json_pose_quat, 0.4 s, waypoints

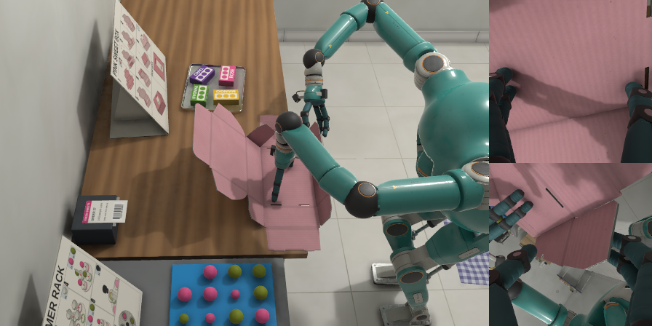R 467 -138 853, 1 78 -62, -65 -47 -60, 79, tips 0 -49 145, 12 48 147, -12 48 147. L 586 35 816, 1 0 -100, 34 94 0, 126, tips 0 75 146, 12 -73 146, -12 -74 146. Base. Camera 779 1124 2094, -5 -67 -74, -100 4 3
{"right": {"position": [0.467, -0.138, 0.853], "rotation": [0.411, -0.844, 0.313, 0.145], "gripper": 0.079, "thumb": [0.000, -0.049, 0.145], "index": [0.012, 0.048, 0.147], "middle": [-0.012, 0.048, 0.147]}, "left": {"position": [0.586, 0.035, 0.816], "rotation": [0.003, 0.174, 0.985, -0.001], "gripper": 0.126, "thumb": [0.000, 0.075, 0.146], "index": [0.012, -0.073, 0.146], "middle": [-0.012, -0.074, 0.146]}, "base": [0.000, 0.000, 0.000]}

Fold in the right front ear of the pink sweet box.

{"right": {"position": [0.486, -0.143, 0.859], "gripper": 0.080}, "left": {"position": [0.585, 0.037, 0.807], "rotation": [-0.002, 0.176, 0.984, 0.002], "gripper": 0.117, "thumb": [0.000, 0.070, 0.147], "index": [0.012, -0.069, 0.149], "middle": [-0.012, -0.071, 0.148]}}
